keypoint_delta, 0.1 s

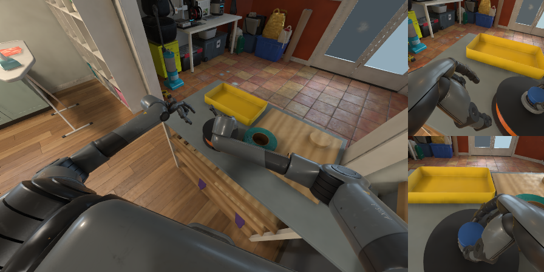R 96 531 498, -32 84 45, 87 7 49, 29, tips 17 14 123, 26 74 125, 6 45 63, -14 43 56. L -71 503 535, 64 76 -10, -8 -7 -99, 44, tips 17 -5 124, 27 -87 125, 6 -44 75, -13 -40 67. Base. Camera 1437, 0 78 62, 100 0 0

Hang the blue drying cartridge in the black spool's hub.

R501513499512501508486499493t503515498i499486497m500500500r500500500 L500500500t500500500i500499500m500500500r500500500 B500500500
